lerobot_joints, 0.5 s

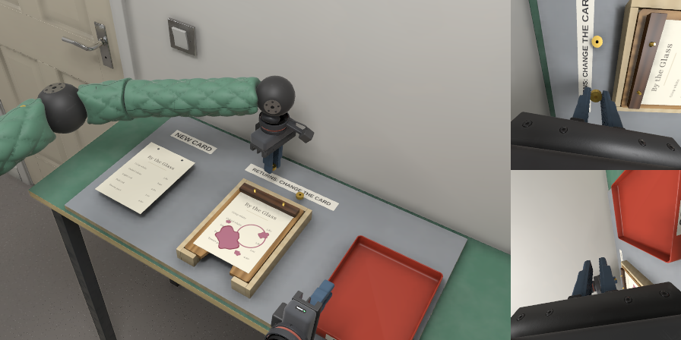R joints 78 75 -79 129 13 -35 -14, 771 -306 181, 93 34 -15, -14 -5 -99, 13. L joints 88 23 -79 70 84 -99 146, 960 86 87, -1 0 -100, -99 -17 1, 18. Torso joints 574. Base. Camera 331 -679 1026, 43 57 -69, 80 -60 0
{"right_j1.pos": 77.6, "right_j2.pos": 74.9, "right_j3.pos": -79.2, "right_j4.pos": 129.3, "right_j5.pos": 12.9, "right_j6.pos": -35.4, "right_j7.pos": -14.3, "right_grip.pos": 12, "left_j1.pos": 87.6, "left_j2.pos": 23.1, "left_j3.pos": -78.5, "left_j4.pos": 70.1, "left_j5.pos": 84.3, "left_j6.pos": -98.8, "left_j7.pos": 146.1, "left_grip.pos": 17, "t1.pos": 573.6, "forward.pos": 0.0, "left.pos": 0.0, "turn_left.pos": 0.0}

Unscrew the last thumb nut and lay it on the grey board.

{"right_j1.pos": 77.4, "right_j2.pos": 74.9, "right_j3.pos": -79.2, "right_j4.pos": 129.3, "right_j5.pos": 12.7, "right_j6.pos": -35.3, "right_j7.pos": -14.1, "right_grip.pos": 12, "left_j1.pos": 85.0, "left_j2.pos": 23.2, "left_j3.pos": -80.3, "left_j4.pos": 70.1, "left_j5.pos": 82.8, "left_j6.pos": -95.1, "left_j7.pos": 145.8, "left_grip.pos": 0, "t1.pos": 575.1, "forward.pos": 0.0, "left.pos": 0.0, "turn_left.pos": 0.0}
